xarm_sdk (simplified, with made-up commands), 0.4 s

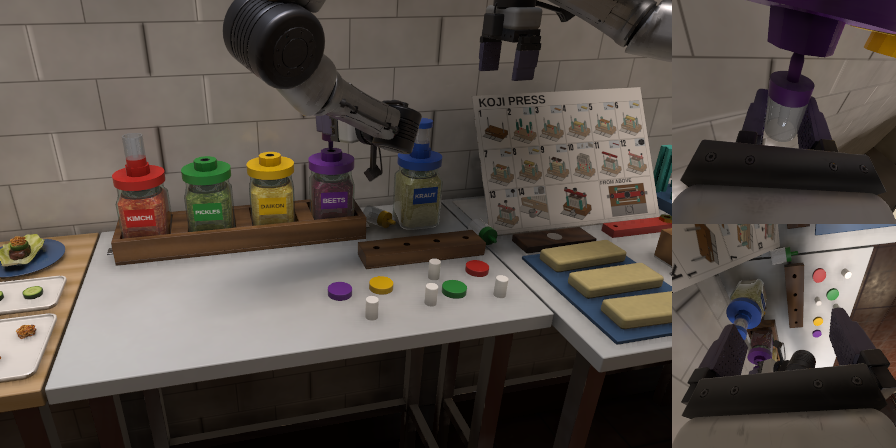R 160 -60 349, -1 1 -100, -98 17 1, 94. L 355 194 241, 96 26 -10, -26 97 0, 35. Base. Camera -561 675 515, 79 -43 -44, -47 -88 0
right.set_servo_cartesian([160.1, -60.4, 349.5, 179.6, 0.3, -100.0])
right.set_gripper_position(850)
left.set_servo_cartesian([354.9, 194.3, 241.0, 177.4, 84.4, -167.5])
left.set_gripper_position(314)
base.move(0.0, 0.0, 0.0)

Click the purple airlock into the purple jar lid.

right.set_servo_cartesian([160.1, -60.5, 349.5, 179.7, 0.3, -100.0])
left.set_servo_cartesian([354.6, 193.7, 234.3, 177.9, 84.4, -167.1])
left.set_gripper_position(230)
base.move(0.1, 0.2, 0.0)
